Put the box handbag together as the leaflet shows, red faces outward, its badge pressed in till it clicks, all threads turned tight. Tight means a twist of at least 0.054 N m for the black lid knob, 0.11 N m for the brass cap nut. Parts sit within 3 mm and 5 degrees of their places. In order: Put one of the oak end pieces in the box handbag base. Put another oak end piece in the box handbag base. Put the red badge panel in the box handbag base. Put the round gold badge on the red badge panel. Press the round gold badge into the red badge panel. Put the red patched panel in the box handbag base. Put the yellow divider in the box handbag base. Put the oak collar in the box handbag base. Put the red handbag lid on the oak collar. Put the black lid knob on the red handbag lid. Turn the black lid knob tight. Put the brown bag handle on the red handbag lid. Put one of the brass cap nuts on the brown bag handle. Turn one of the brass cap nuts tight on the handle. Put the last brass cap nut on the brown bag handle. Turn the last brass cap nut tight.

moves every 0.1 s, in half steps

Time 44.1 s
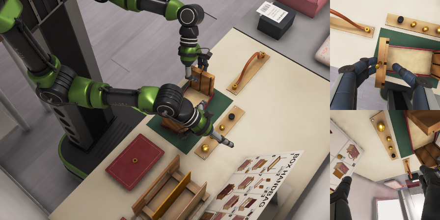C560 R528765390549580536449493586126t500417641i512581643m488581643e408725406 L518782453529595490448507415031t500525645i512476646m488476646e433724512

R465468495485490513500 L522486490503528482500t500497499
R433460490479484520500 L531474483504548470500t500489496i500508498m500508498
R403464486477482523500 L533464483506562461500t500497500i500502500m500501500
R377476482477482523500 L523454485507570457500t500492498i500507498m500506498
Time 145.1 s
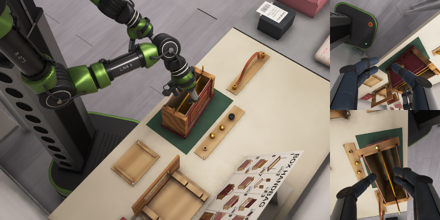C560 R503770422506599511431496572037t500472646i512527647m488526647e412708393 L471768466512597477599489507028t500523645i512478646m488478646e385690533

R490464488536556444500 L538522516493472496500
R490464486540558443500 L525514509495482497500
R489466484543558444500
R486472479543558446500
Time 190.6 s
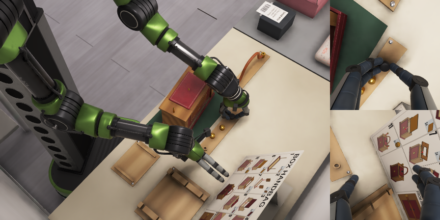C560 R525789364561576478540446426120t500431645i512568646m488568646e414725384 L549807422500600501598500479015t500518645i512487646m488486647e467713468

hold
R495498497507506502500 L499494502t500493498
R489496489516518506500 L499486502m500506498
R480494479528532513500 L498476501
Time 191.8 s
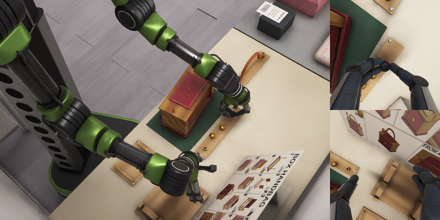C560 R512788352527596503485507401120t500431645i512568646m488568646e420724376 L549803422500600501598500478014t500518645i512487646m488486646e465715469

R460492455558564528500 Lt500492497
R459492456558564528500
R459494456556562528500
R459494456556562528500
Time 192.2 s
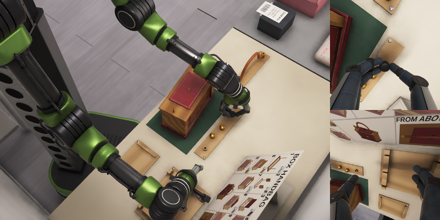C560 R505787344517595527448532421120t500431645i512568646m488568646e421722370 L549803422500600501598500478014t500517645i512487646m488485646e465715469

R457496456556562528500
R457494456555562526500
R457494458555562526500
R460496461553558525500
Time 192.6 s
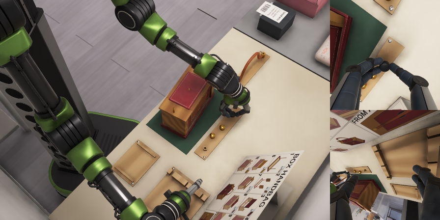C560 R499786337517585550420542456120t500431645i512568646m488568646e420721364 L549803421500600501598500479014t500517645i512487646m488485646e465715469

R466496468545550521500
R475496478531536516500
hold
R493498496
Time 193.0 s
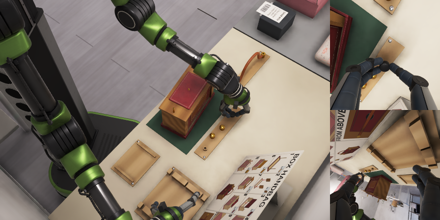C560 R494785333522575563409539485120t500431645i512568646m488568646e418721362 L549803421500600501598500479014t500517645i512487646m488485646e465715469

Lt500493498m500508497
R498498501500502500500
hold
L499498502
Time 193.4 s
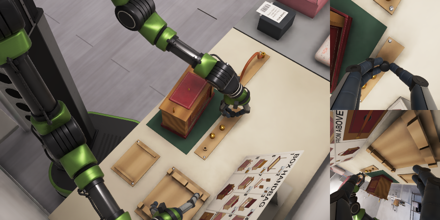C560 R494785333522574563409539487120t500431645i512568646m488568646e418721362 L549803422500600501598500479014t500518645i512487646m488486646e465715469

hold
R499488502e503488497 L499488502e502488499
R499472502e503472497 L499472502e502472499
R499452502e501456498 L499452502e502456499
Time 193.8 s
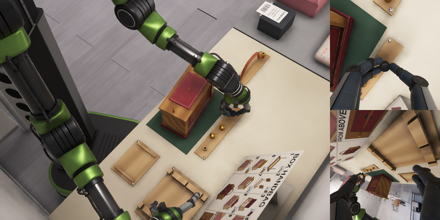C560 R494784333522574563409539487120t500431645i512568646m488568646e418720362 L549801421500600501598500479014t500518645i512487646m488486646e465713470

R499438502e500448500 L499438502e501448502
R497432503e500446500 L497432503e499446502
R497436503e502444499 L499436502e501444502
R499442502e503444497 L499442502e504442499
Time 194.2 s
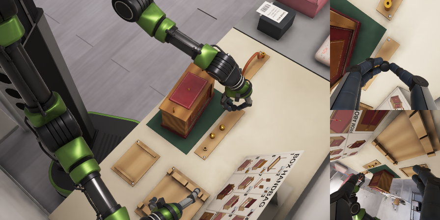C560 R494774333523574563409539487120t500431645i512568646m488568646e418711362 L549791422500600500598500479014t500518645i512487646m488486646e464705470

R499452502e507442494 L499454502e507440496
Re506454492 L499470502e509452495
hold
hold
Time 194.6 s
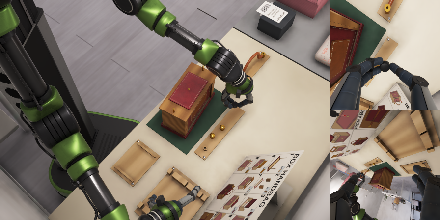C560 R494768333522574563409539487120t500431645i512568646m488568646e418704362 L549785422500600501598500478014t500518645i512487646m488486646e465697469

hold
R499496502
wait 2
B500502499
B501508497
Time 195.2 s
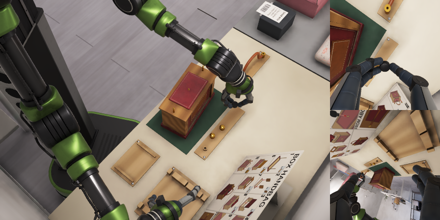C560 R494768333523574563409539487120t500431645i512568646m488568646e418703362 L549785422500600501598500478014t500518645i512487646m488486646e465697470

B503518492
B505528487
B507537483
B508545480
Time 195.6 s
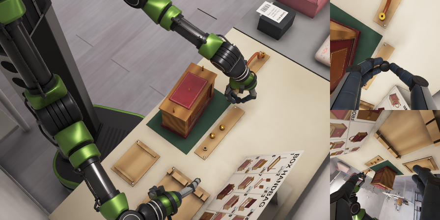C560 R494768339525574562408539490120t500431645i512568646m488568646e420704372 L553785426500600501597500475014t500518645i512487646m488486646e470697478

B510552477
B511558474
B512562471
B512565469
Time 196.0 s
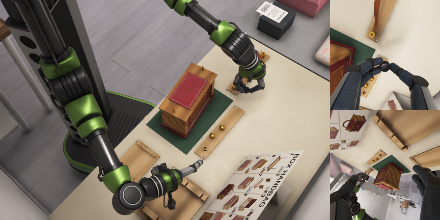C560 R497768355529574560408539497120t500431645i512568646m488568646e425704392 L561785437500600501595500468014t500518645i512487646m488486646e483697494

B513567469
B513568469
B513566469
B512564471
